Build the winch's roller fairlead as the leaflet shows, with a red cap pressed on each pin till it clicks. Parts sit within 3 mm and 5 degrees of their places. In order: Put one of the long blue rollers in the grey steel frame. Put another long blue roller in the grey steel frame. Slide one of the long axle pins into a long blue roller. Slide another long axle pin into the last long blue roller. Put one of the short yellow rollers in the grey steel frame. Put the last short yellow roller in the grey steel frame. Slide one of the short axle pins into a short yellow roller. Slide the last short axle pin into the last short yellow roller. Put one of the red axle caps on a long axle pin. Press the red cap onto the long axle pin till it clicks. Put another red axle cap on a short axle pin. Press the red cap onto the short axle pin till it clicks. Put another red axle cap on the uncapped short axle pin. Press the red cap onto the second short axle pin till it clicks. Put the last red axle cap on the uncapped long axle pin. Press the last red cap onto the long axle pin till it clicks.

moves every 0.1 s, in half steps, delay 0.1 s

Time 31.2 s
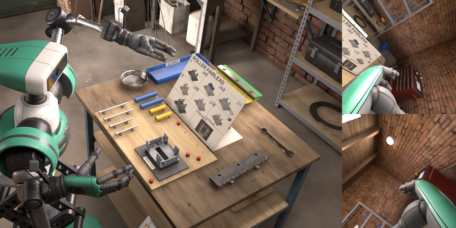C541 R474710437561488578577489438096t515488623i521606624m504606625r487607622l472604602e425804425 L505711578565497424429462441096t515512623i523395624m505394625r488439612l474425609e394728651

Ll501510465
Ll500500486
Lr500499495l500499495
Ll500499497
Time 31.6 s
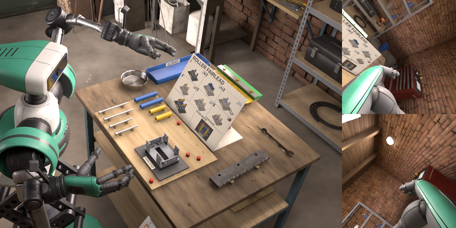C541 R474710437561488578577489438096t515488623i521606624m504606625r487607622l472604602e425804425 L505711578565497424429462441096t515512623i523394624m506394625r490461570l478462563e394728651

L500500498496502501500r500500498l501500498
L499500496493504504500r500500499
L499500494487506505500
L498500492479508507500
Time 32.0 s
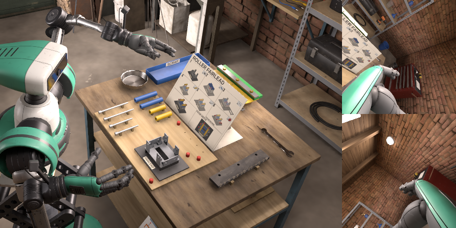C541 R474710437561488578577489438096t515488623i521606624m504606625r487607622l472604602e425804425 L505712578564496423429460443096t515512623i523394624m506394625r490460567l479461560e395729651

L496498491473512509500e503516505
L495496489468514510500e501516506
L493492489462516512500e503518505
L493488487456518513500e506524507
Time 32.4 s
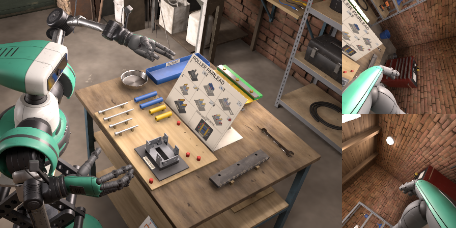C541 R474710437561488578577489438096t515488623i521606624m504606625r487607622l472604602e425804425 L504711576559486420428447456096t515512623i523394624m506394625r490460566l479461560e395731652

L491480490450520513500e506530509
L494474493444522514500e510530508
L494464501438522514500e510532508
L496460509432520515500e510536508
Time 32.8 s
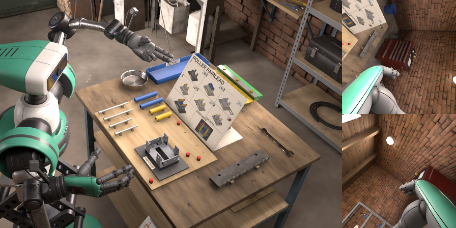C541 R474710437561488578577489438096t515488623i521606624m504606625r487607622l472604602e425804425 L502706574551464422430429487096t515512623i523394624m506394625r490460566l479461560e397736654

L497454519425520515500e512542507
L502452531422518516500e512544507
L508450546418518517500e514542505
L516454562414516518500
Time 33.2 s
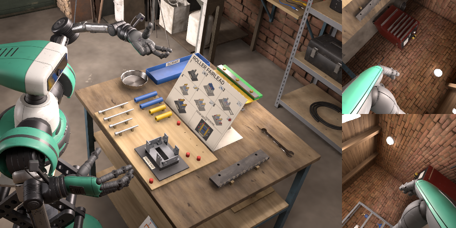C541 R474710437561488578577489438096t515488623i521606624m504606625r487607622l472604602e425804425 L502696578547434442440427534096t515512623i523394624m506394625r490460566l479461560e399744655

L524462577410512519500
L533474589407510524500
L539490597406508526500
L547510602407506530500e516546498
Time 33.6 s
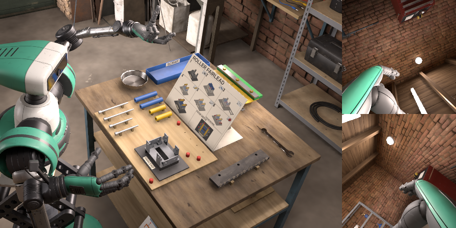C541 R474710437561488578577489438096t515488623i521606624m504606625r487607622l472604602e425804425 L507688594555418485454455577096t515512623i523394624m506394625r490460566l479461560e402753656

L555534602406506534500
L561558600405506541500e523546492
L562578587408506544500e520546491
L560596571413508547500e516542492
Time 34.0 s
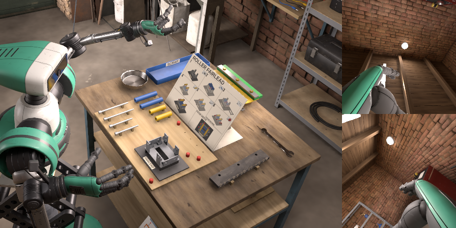C541 R474710437561488578577489438096t515488623i521606624m504606625r487607622l472604602e425804425 L518694616574440531463502593096t515512623i523394624m506394625r490460566l479461560e406762655

L556614558416508550500e520544489
L551630555423502555500e517544487
L543648561435496562500e511544487
L524672577446490570500e501546487
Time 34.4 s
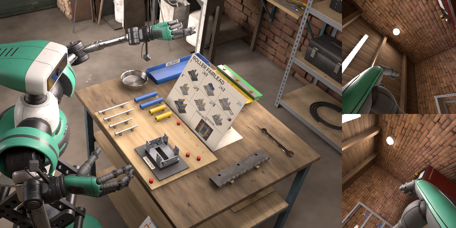C541 R474710437561488578577489438096t515488623i521606624m504606625r487607622l472604602e425804425 L531718630587493548458540582096t515512623i523394624m506394625r490460566l479461560e409771653

L498692589455488575500e490548486
L469700588466492579500e480546487
L443694575472502577500e474542486
L423678555473512571500e470538487
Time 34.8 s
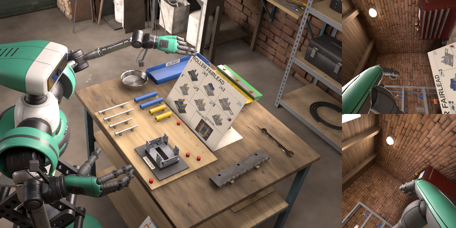C541 R474710437561488578577489438096t515488623i521606624m504606625r487607622l472604602e425804425 L531758647572550547433535565096t515512623i523394624m506394625r490460566l479461560e408780650

L412652535473518563500e468530488
L406628520474524552500
L405602508474526544500
L407582501475528533500
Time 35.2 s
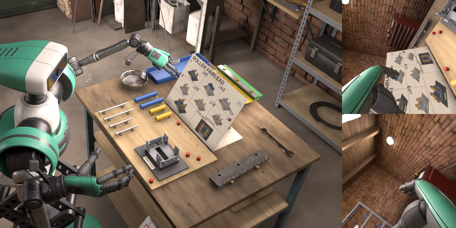C541 R474710437561488578577489438096t515488623i521606624m504606625r487607622l472604602e425804425 L513792655547584528430516569096t515512623i523394624m506394625r490460566l479461560e401788647

L415562499478526526500
L425546498478524520500e474508494
L435532498481520513500e477502498
L448522497485518508500
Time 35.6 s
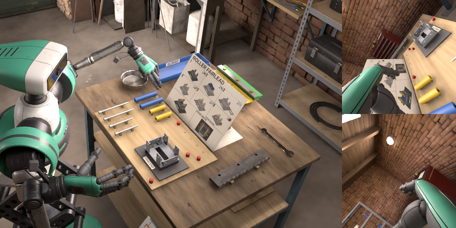C541 R474710437561488578577489438096t515488623i521606624m504606625r487607622l472604602e425804425 L495806654533594506441516579096t515512623i523394624m506394625r490460566l479461560e395792645

L462514497489512507500
L477508498493508504500
L490504501
L496502501
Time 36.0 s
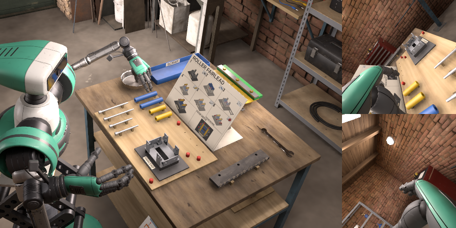C541 R474710437561488578577489438096t515488623i521606624m504606625r487607622l472604602e425804425 L486810653529595495448521583096t515512623i523394624m506394625r490460566l479461560e392793644

hold
L500498500
hold
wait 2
L510506508t500495501i500509501m500506500
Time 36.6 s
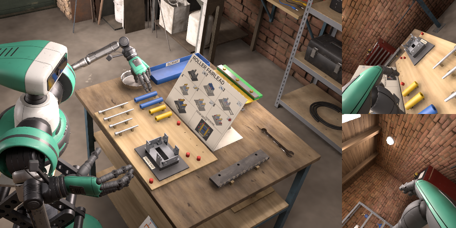C541 R474710437561488578577489438096t515488623i521606624m504606625r487607622l472604602e425804425 L486810653529596494448521583096t515512623i523394624m506394625r490460566l479461560e392793644

L525514516t500489501i500514501m500511500
L544524526t500489501i500514500m500512500
L556534535t500487500i501511500m500512500
L559544538500500500500t500488500i501512500m500512500
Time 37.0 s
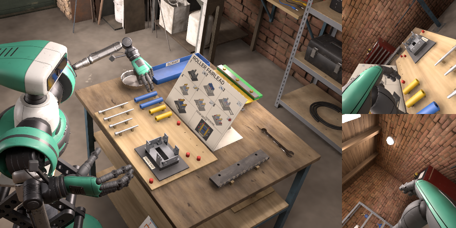C541 R474710437561488578577489438096t515488623i521606624m504606625r487607622l472604602e425804425 L490813656529596494448521583081t515502624i523408625m506404625r490460566l479461560e396791645

L556554535t500488500i500513500m500512500
L542560526500500500500t500488500i500512500m500512500
L527562516t500489500i500505500m500512500
L512554507t500491500i500505500m500505500
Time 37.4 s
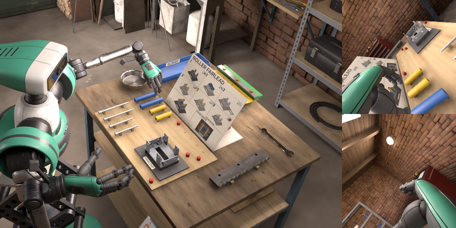C541 R474710437561488578577489438096t515488623i521606624m504606625r487607622l472604602e425804425 L501823663528596493448521583051t515488624i524424625m506419625r490460566l479461560e408789646

L505542503t500498500m500505500
L500522500t500497500i500502500
L500508500t500496499i500502499m500503499l500499499
L500500500t501485497i499508499m500508498r500500498l500499498
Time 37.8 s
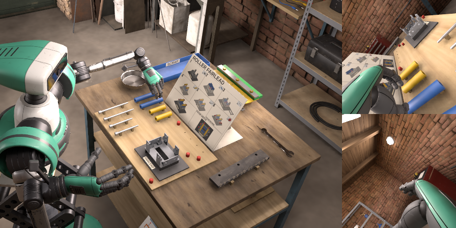C541 R474710437561488578577489438096t515488623i521606624m504606625r487607622l472604602e425804425 L503832664528596493448521583037t515480624i524428625m506427625r490460566l479461560e411791644

Lt500498500i500501500m500501500r500499500l500499500
Lt500503501i500497501m501498501r500500501l500500501
L494504501r500500501
L485516504
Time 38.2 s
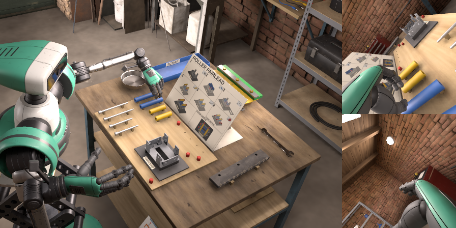C541 R474710437561488578577489438096t515488623i521606624m504606625r487607622l472604602e425804425 L503832664528596494448521583029t515475624i524430625m506430625r490460566l479460559e411791644

L478532504500498500500e480506501
L482544501t500501500
L489548499500498502500
L497546495
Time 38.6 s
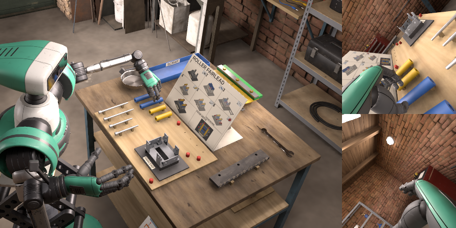C541 R474710437561488578577489438096t515488623i521606624m504606625r487607622l472604602e425804425 L500838664528596494447521582034t515478624i524428626m507428625r490460566l479461560e408792643

L503532495
hold
L500502500
hold
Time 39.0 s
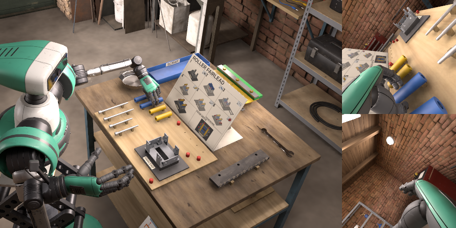C541 R474710437561488578577489438096t515488623i521606624m504606625r487607622l472604602e425804425 L499845664528596494447520582035t515478624i524428626m507428625r490460566l479461560e409794642

Lt500495500i500506500m500505500
hold
Lt500495500i500506500m500505500
Lt500496500i500506500m500505500
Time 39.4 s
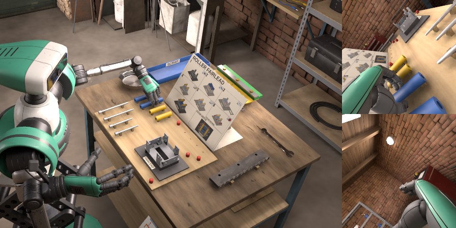C541 R474710437561488578577489438096t515488623i521606624m504606625r487607622l472604602e425804425 L499845664528596494447520582027t515475624i524433626m507432625r490460566l479461560e409794642

Lt500496500i500506500m500505500
Lt500501500i500501500m500505500
Lt500496499i500504499m499502499
L500500500t501488497i499507498m499504498r500500498l500500498
Lt501481495i499510497m499507497r500500497
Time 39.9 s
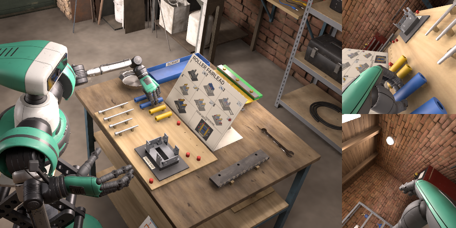C541 R474710437561488578577489438096t515488623i521606624m504606625r487607622l472604602e425804425 L499845663528596494447520582022t515473625i524436626m507437626r490460566l479461560e409794642

Lt502481494i498510496m500508496r500500497l501500497
Lt502481494i498511496m500509496r500500497
Lr500500497l501499498
Lr500500497l500500498
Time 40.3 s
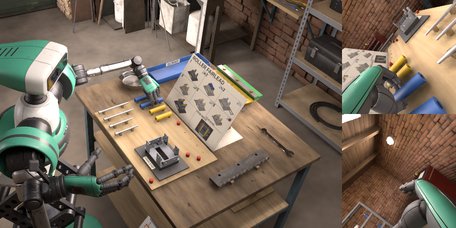C541 R474710438561488578577489438096t515488623i521606624m504606625r487607622l472604602e425804425 L499845664528596494447520582019t515471624i524438625m506437625r490460563l479461557e409794642

Lr500500497l500500498
hold
L500496500m499508497r500499497l500499498
L500480500
L501460496
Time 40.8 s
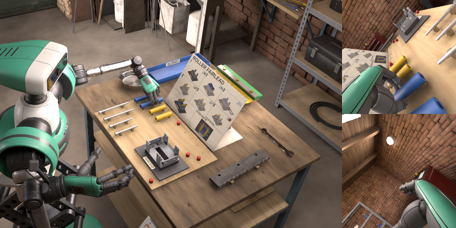C541 R474710437561488578577489438096t515488623i521606624m504606625r487607622l472604602e425804425 L499844663528596494447520582018t515471624i524438625m506437625r491460558l479460553e409794642

L504438476r499499499l500499498
L508424450
L514424426500496500500
L517432413500490498500r500499499
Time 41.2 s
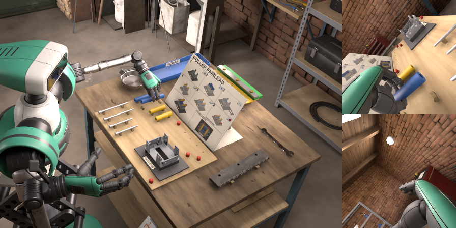C541 R474710438561488578577489438096t515488623i521606624m504606625r487607622l472604602e425804425 L500832657528596494447520582018t515471624i524438625m506437625r490459557l478459551e405793644

L518444409497478495500
L515452412496468493500
L513462420496462493500
L513470429496462493500e463510491
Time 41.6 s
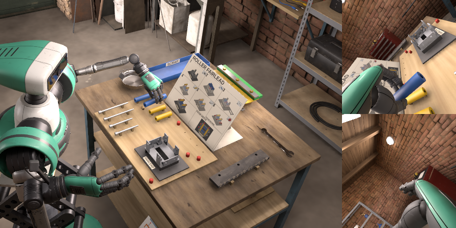C541 R474710437561488578577489438096t515488623i521606624m504606625r487607622l472604602e425804425 L504821639531595499434523572018t515471624i524438625m506437625r490458556l478458551e397795643

L512474433496462493500e469510491
L512474433498462492500e479512489
L511476431498460492500
L511478431496460493500
